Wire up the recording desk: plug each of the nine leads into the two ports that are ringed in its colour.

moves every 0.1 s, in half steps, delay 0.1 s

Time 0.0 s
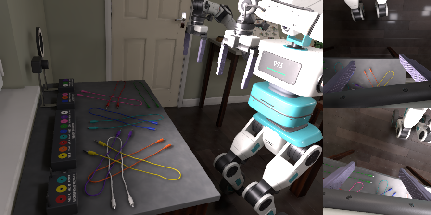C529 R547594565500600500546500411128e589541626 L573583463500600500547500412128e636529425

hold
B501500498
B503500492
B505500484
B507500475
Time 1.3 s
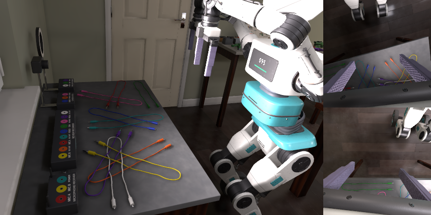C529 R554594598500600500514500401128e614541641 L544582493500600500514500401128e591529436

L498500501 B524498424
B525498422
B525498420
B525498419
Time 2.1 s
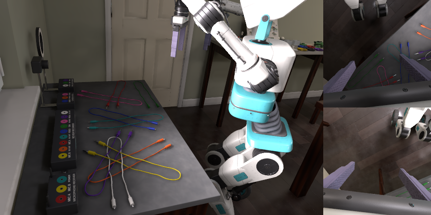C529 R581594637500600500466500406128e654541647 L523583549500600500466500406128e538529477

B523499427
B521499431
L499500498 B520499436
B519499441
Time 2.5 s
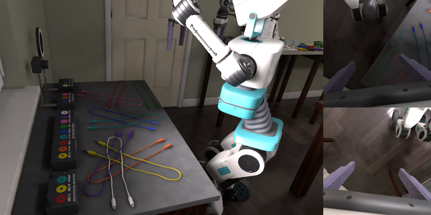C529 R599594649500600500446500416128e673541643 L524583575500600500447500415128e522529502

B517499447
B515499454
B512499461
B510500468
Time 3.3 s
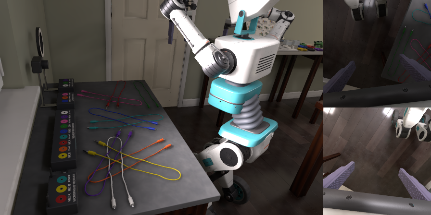C529 R617594657500600500430500428128e688541636 L529583600500600500431500428128e512529528

B501500508
B503500517
R498500501 B506500526
R496500501 L497500499 B508500535
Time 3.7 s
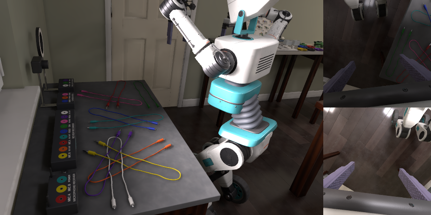C529 R610594657500600500434500425128e682541640 L524582596500600500434500425128e511529524

B510500543
B512501550
B513501557
R497500499 B514501563
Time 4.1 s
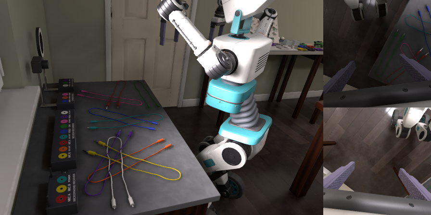C529 R586594659500600500446500416128e660540652 L511582585500600500446500416128e509529511

B515501568
B516501572
L499502498 B517501575
L499500498 B518501578
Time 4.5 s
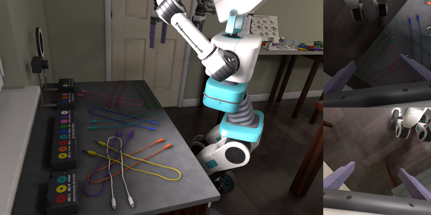C529 R553594654500600500466500406128e626540664 L496583565500600500466500406128e510529493

B518501580
B518501580
B518502579
B518502577
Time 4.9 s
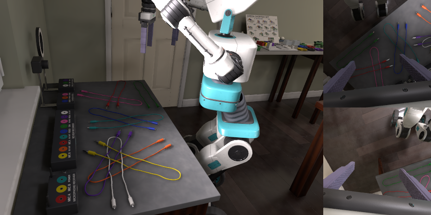C529 R517594640500600500490500400128e586540667 L484582540500600500491500400128e516529473

B517501575
B516501571
B515501567
B513501561
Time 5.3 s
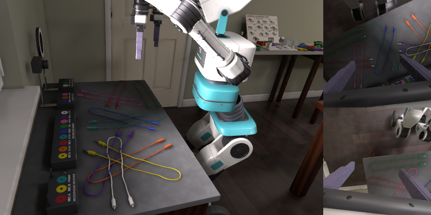C529 R489594620500600500513500401128e550540662 L479582515500600500513500401128e525529457

B512500555
L501500502 B511500548
R501500502 B509500540
B507501532
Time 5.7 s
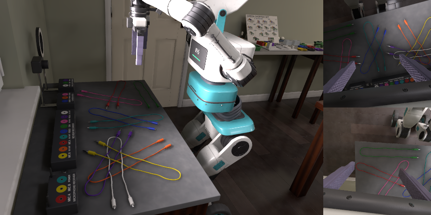C529 R473594603500600500528500404128e527540654 L479583498500600500528500404128e533529448

B505501524
B504500515
R501500502 L499500503 B502499506
hold
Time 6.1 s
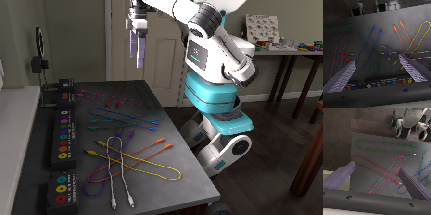C529 R468594597500600500532500405128e519540651 L479583493500600500533500405128e536529445

hold
hold
hold
hold
hold
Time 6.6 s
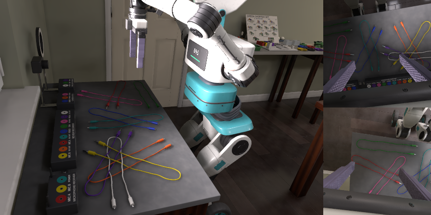C529 R469594598500600500532500405128e520541651 L479583493500600500532500405128e536529445

R500504500 L500504500
R500516500e500516500 L500516500e500516500
R500530500e500530500 L500530500e500532500
R500534500e500536500 L500534500e501536502
R500524500e500526500 L500524500e501526502
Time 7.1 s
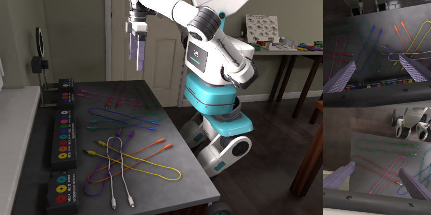C529 R469598598500600500532500405128e520546651 L479587493500600500533500405128e536535445

R500510500 L500510500
L500502500
hold
hold
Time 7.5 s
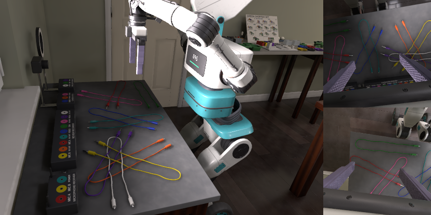C529 R469600598500600500532500405128e520547651 L479589493500600500532500405128e536536445

hold
R489506504500500500460 L500500500500500500460
R474510510500500500460 L500500500500500500460
R459518517500500500460 L500500500500500500460
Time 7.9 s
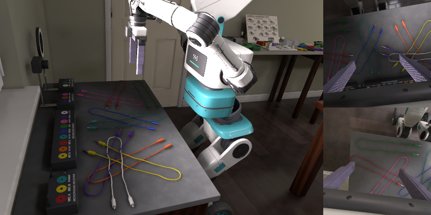C529 R466602599500600500532500405128e518547651 L479590493500600500533500405123e536536445

R447524519 L500500500500500500460
R436532524500500500460 L500500500500500500460
R431540526500500500460 L500500500500500500460
R439544525501500502460 L500500500500500500460
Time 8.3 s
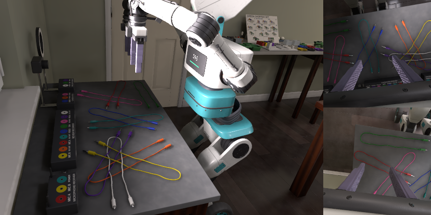C529 R453609604501600500533500405051e513548648 L479590493500600500533500405065e536536445

R452544520501500502479 L500500500500500500465
R472536510
R487526505
R496514501
